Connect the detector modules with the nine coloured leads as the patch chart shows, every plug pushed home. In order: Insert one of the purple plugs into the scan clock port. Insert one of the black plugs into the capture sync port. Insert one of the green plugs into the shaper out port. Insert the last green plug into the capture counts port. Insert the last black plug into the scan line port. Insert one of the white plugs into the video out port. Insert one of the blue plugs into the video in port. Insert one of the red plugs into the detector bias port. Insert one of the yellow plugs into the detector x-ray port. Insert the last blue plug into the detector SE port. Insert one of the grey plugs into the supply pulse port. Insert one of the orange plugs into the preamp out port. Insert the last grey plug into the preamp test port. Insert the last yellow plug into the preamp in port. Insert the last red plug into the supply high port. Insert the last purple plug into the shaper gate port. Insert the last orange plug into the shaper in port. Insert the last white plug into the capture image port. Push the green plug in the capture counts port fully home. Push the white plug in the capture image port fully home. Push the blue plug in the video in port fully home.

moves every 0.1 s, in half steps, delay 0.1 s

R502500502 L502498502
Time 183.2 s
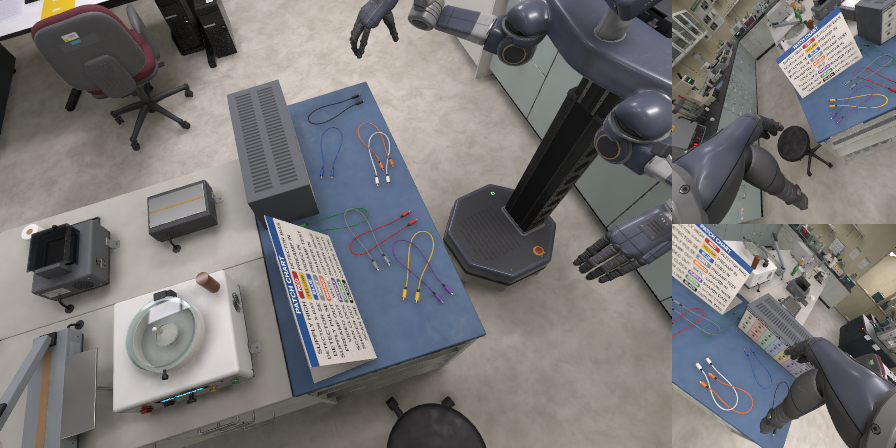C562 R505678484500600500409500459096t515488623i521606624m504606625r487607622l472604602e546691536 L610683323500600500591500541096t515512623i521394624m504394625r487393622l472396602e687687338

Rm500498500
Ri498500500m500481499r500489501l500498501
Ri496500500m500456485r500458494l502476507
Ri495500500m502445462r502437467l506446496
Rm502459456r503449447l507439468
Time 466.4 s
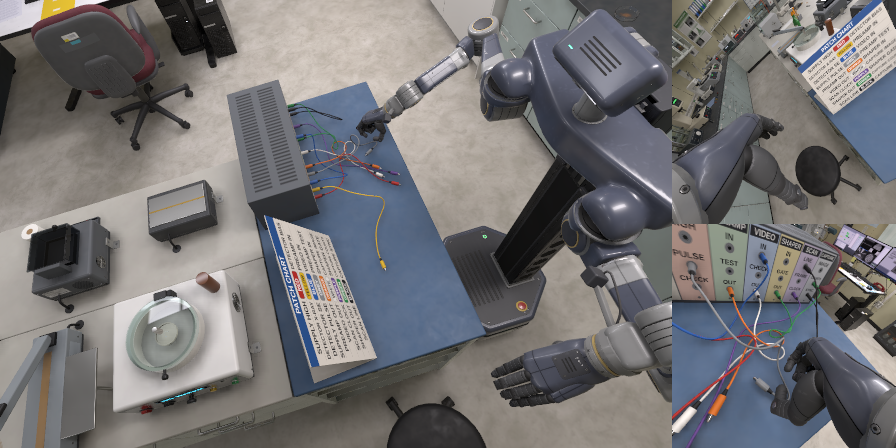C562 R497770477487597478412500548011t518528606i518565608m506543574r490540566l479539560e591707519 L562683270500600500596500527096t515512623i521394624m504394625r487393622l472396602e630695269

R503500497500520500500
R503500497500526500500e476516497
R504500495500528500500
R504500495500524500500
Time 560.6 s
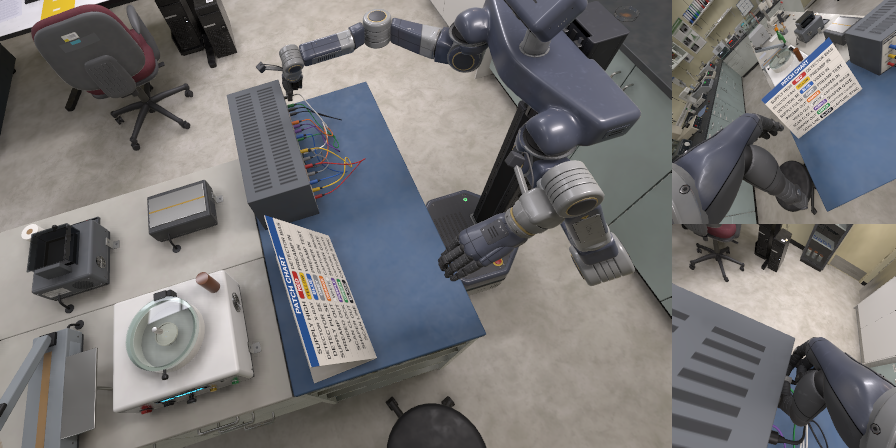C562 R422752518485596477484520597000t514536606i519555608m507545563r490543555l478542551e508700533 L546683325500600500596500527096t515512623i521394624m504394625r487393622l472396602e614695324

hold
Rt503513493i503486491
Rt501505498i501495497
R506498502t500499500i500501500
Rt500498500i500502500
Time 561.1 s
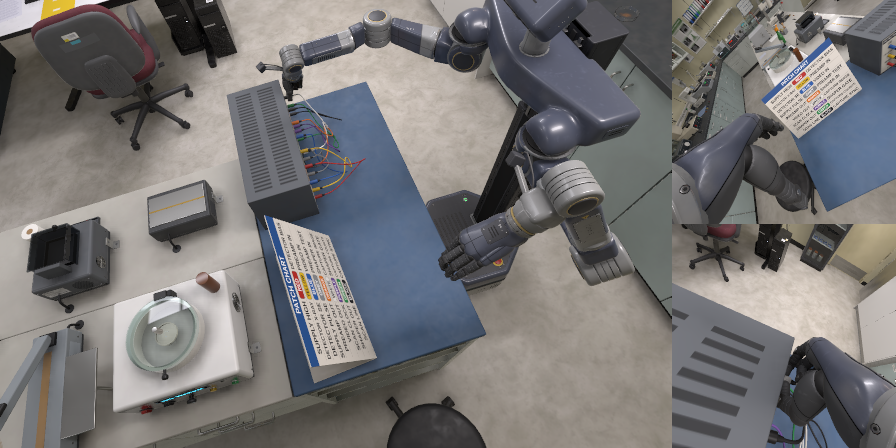C562 R422751518485596477484521597000t515535606i519556608m507545563r490543555l478542551e508700533 L546683325500600500596500527096t515512623i521394624m504394625r487393622l472396602e614695324

Rt500497500i500503500
Rt499496499i499503499
Rt500492500i499509499m500499505r500498504l500498503
Rt501495500i499507499m500498507l500499503
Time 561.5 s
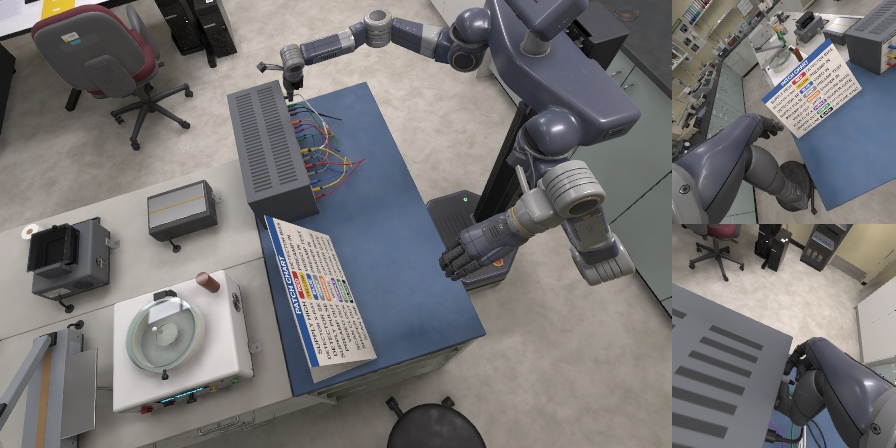C562 R423751518485596477484521597006t515532606i518559608m507545563r490543555l478542551e508700533 L546683325500600500596500526096t515512623i521394624m504394625r487393622l472396602e614695324

Rt502499501m500498507r500498507l501498506
Rm499500506r500499504l501499503
R504498501m499500504l501498504
R510490503m500500503r500500502
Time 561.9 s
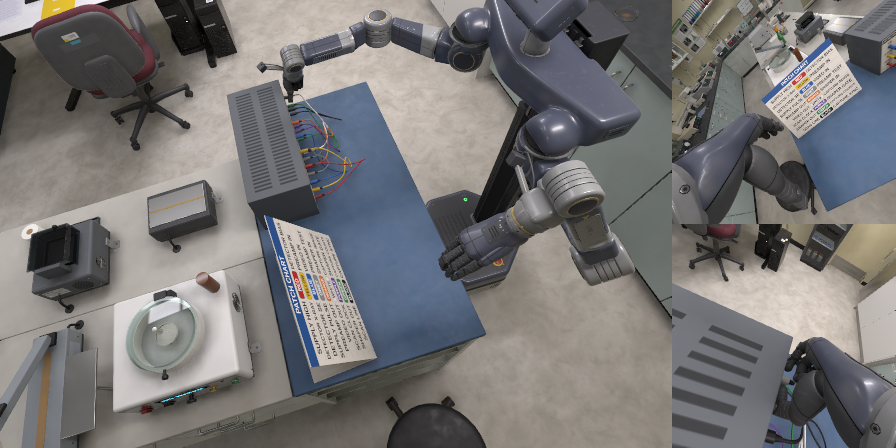C562 R423751518485596477484521597012t516528606i517566607m507543571r490540562l478540556e508700533 L546683325500600500596500526096t515512623i521394624m504394625r487393622l472396602e614695324

R517480505t501500500r500500502l500499502
R529468508502494501500m500500501r500500502l500500502
R543460510504486499500r500500502e526474540
R558458514507470498500r500500502e540468557
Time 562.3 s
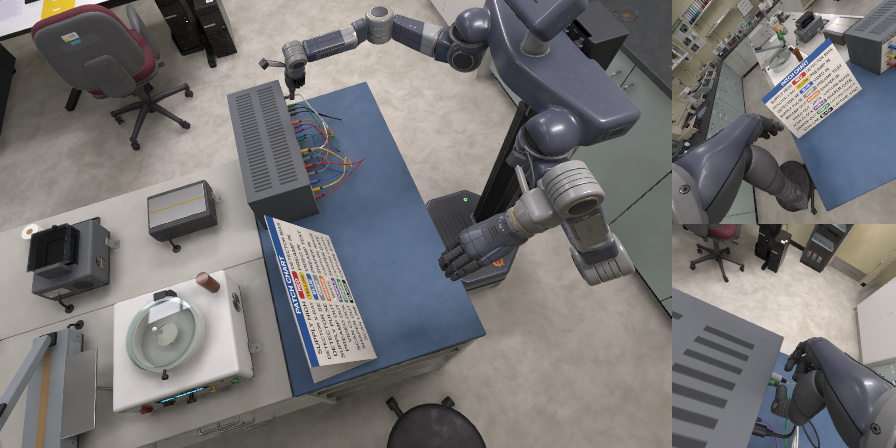C562 R426748519485596477482520596011t517528607i517566607m506543574r490540564l478538558e510698537 L546683325500600500596500526096t515512623i521394624m504394625r487393622l472396602e614695324

R571462513513454497500
R577468513517440498500
R579470514519430499500
R579470514520428501500e583482566
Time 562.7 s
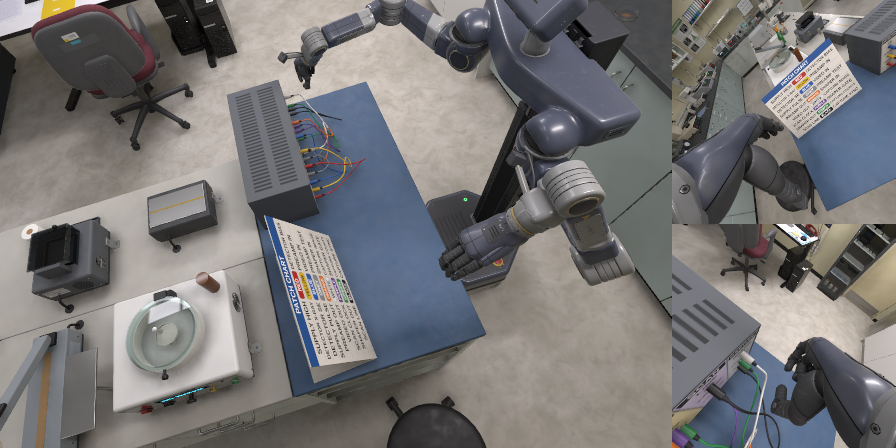C562 R441739522492598483452511587012t517528607i517566607m506543574r490540566l478539559e522692552 L546683325500600500596500526096t515512623i521394624m504394625r487393622l472396602e614695324

R580470512521428506500e597480564
R580472510519428507500
R580472510516430509500
R578472511513436512500
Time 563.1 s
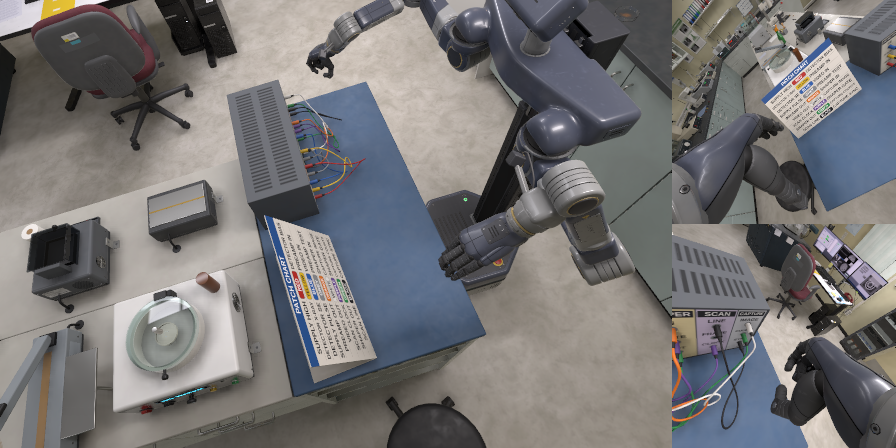C562 R458733525494600496413497550012t517528607i517566607m506543574r490540566l478539559e543689566 L546683325500600500596500526096t515512623i521394624m504394625r487393622l472396602e614695324

R573474512509446511500e608518530
R558480510506464508500
R538486506503480505500
R518494501
